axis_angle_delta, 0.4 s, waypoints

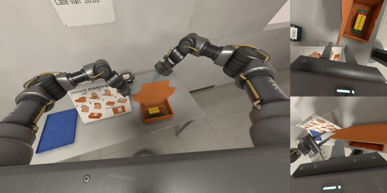R 611 -100 1149, -1 58 -81, 17 -80 -57, 0. L 571 69 1054, 24 -33 -91, -96 -22 -17, 39. Base. Head -4 54. Camera 123 -6 1616, 59 -4 -81, -7 -100 0

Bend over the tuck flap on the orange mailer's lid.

right position: 0.1 0.2 0.0; rotation: -0.87 -0.41 -0.25 0.1
left position: 0.0 0.1 0.0; gripper: 3.8
base: 0.0 0.0 0.0
